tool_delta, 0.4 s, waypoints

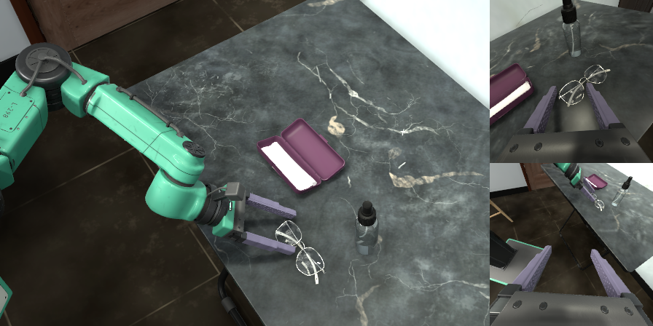R -161 935 255, 4 64 76, 100 -2 -3, 80. L -46 1040 654, 80 61 0, -7 10 -99, 59. Camera 1064, -9 78 61, 99 12 0

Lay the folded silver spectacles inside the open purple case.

R500500500500500500500 L500500499500500500497
